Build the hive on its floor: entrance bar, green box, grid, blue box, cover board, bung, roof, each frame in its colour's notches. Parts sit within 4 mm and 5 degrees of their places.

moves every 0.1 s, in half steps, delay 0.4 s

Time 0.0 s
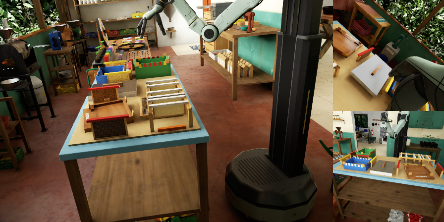C523 R475554660500600500403500476115t519487648i527625649m505626650r484626645e560557650

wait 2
Ri501500500m501500500r500488501
Ri502500500m502500500r500451492
Ri503500500m502500500r502430465
Rm502500500r503440438
Rr504472445
hold
Rr500500491
Ri500499500
R500504483500496500500t500504501i500494501m500496500
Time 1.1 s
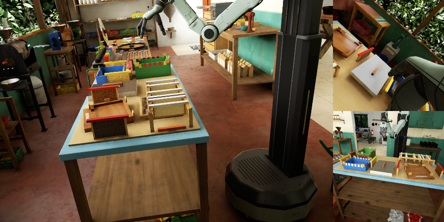C523 R475554660500600500403500476115t519487647i530625649m507626650r485554611e560557650

R498512460500488500500t500507501i500491501m500493500
R498520432500480500500t500510501i500489500m500490500
R496526410500474500500t500510500i500489500m500489500
R496530399500472500500t500510500i500490500m500489500
R499532396500470500500t500510500i500490500m500489500
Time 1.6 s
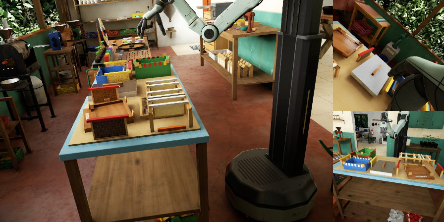C523 R475554659500600500403500475115t519488648i530623650m508625650r487548580e560557649

R502530397500470500500t500511500i500489500m500489500
R503530399498472501500t500511500i501489500m500489500
R503530399498472501500t500511500i501489500m500489500
R505530398500470500500t500510500i500489500m500489500
R506532397500470500500t500510500i500489500m500489500
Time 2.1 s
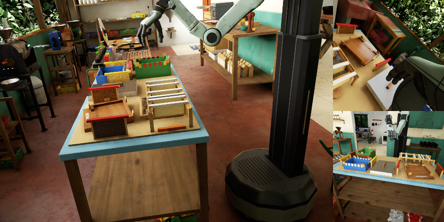C523 R474561635500600501412500453084t520504649i530605650m508608650r487548580e560562639

R509532398498472501500t500509500i500489500m500489500
R509530398498472501500t500509500i500494500m500489500
R509530398498472501500t500510500i500496500m500495500
R512530400498472501500t500499500m500499500
R515530398500472500500t501510497i499493498m500494498r500500498
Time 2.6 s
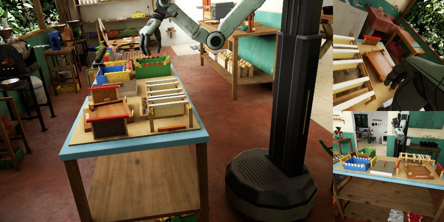C523 R475570607500600501428501430050t520520649i531587650m508591650r487548580e562565627

R515530398500472500500t500501500i500499500m500498500r500500499
R516530400498472501500t500504500i500499500m500499500
R516530400498472501500t500511498i499495499m500496499r500501498
R519530401498470501500t499499500i500502500m500501500r500500501
R520530401497470499500t500498501
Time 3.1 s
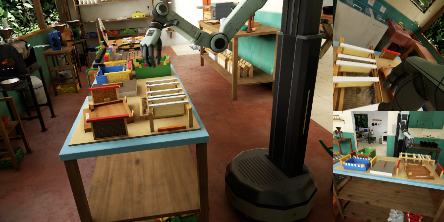C523 R478578579500600501450501414031t520529648i531579650m508581650r487548580e563565615

R522530400500472500500
R523530402500472500500t500498501
R525530401498472501500
R526528405498474501500
R528528408498474501500
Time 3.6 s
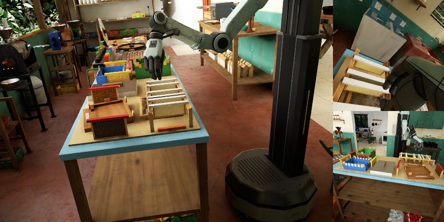C523 R483587551500600500476500403025t519534648i530578649m508579649r487548579e562563603

R521522424498478501500
R516516447498484501500
R508510471498492501500
R503504490
hold
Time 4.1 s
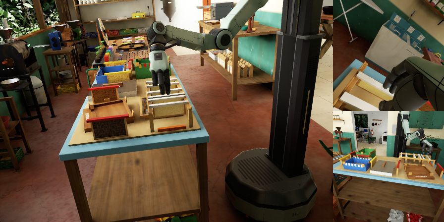C523 R490595524500600501502501400028t520532649i531580650m508580649r487548580e561556589

hold
R498502501
R498516501500498500500
R496530501
R497536503500498500500
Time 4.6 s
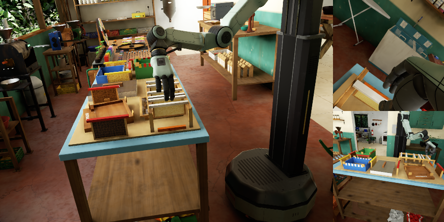C523 R492598516500600500509500400028t520532649i531580650m508580649r487548580e560553585

R498532501
R500518500
hold
hold
Rt500503500i500499500m500499500
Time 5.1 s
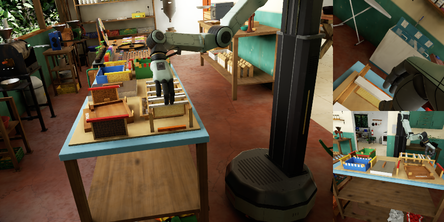C523 R492602517500600500510500401028t520532649i531580650m508580649r487548580e560553585

Rt500506500i500496500m500496500
Rt500506500
Rt500505500i500496500m500496500
Rt500505500i500496500m500496500
Rt500505499i500496500m500496500
Rt500500499i500498500m500499500
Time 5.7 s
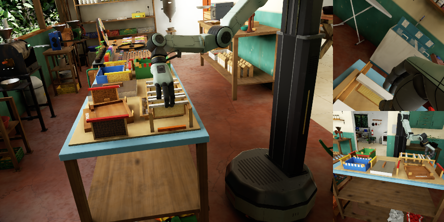C523 R492606517500600500511500401024t520535649i531579650m508579650r487548580e560553586

Rt500505498m500499499r500500499
Rt501509498i499497499m500497499r500500497
Rt501513497i499496498m500496498r500500496
Rt501511497i499495498m500495498r500500496
Rt501511497i499494498m500494498r500500496
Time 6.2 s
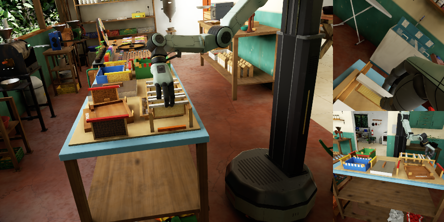C523 R492606517500600500511500401015t520539649i531574650m508574650r487548580e560553586

Rr500500497
R500500500r500500497
Rr500501497
R500498500t501513496i499493498r500501497
R500486500t501515495i499492498m499493497r500501497
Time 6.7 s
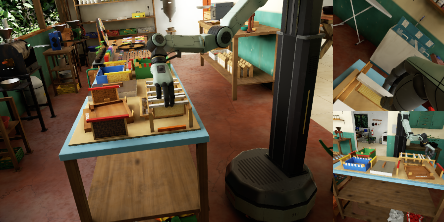C523 R492606517500600500511500401013t520542648i530574650m508574650r487548575e560553586

R498474501m499492497r500501497
R498466501t501516495
R500466500t501515495r499502499
R500466500
R500466500
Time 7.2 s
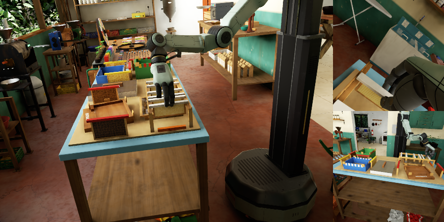C523 R492605517500600500511500401013t520542648i530574650m508574650r487549570e560553586

R500462500
R500460506
R491458533
R481460563
R473468587
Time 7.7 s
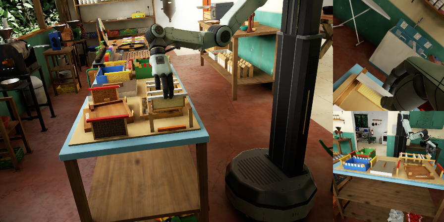C523 R492595517500600500511500401013t520542648i530574650m508574650r486552568e559552585

R471480600
R472490607
R473496606
R476500607
R476500607
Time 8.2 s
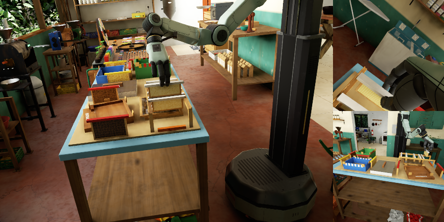C523 R488585529499600500511500401013t520542648i530574650m508574650r486552568e556552591

R479500608
R479500608
R480500608
R482498607
R487498607
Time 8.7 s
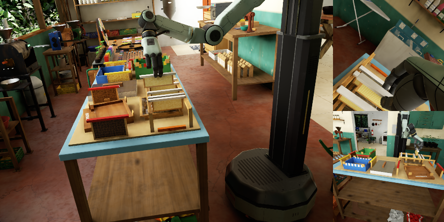C523 R481583558500600499511499401013t520542648i530574650m508574650r486552568e552553605

R487500609
R487508607
R489520602500502500500
R492546588
R496572574502500499500
